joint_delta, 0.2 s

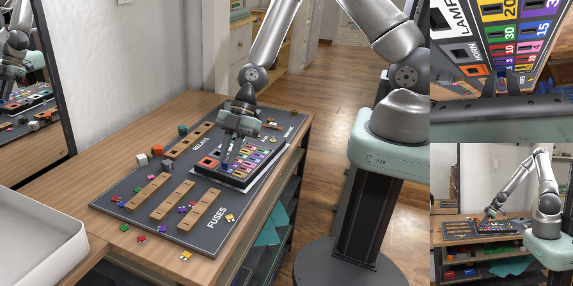R joints 112 46 48 128 1 6 -73, 293 -379 63, 56 -4 -83, 9 100 1, 17. Torso joints 481. Base. Camera 948 -71 521, -77 -41 -49, -47 88 0

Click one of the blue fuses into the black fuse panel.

R492510490497496493499483 B500500500
